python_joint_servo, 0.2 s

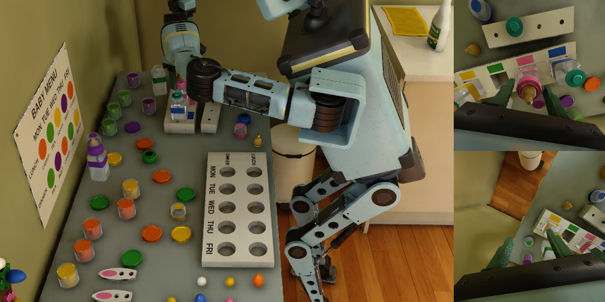R joints 127 39 -83 73 93 -105 -17, 600 -301 193, -1 -1 -100, -77 64 0, 68. L joints 122 -1 -87 64 -87 95 -132, 550 -51 121, 0 0 -100, 30 95 0, 59. Torso joints 395. Base. Camera 92 1408 1050, 15 -76 -63, -98 -20 0
right.servo_j([2.215, 0.688, -1.449, 1.266, 1.620, -1.832, -0.288])
right.gripper.move(0.068)
left.servo_j([2.132, -0.021, -1.518, 1.123, -1.526, 1.654, -2.296])
left.gripper.move(0.059)
torso.move(0.395)
base.move(0.000, 0.000, 0.000)

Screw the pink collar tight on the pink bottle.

left.servo_j([2.133, -0.023, -1.519, 1.122, -1.527, 1.654, -2.299])
left.gripper.move(0.062)
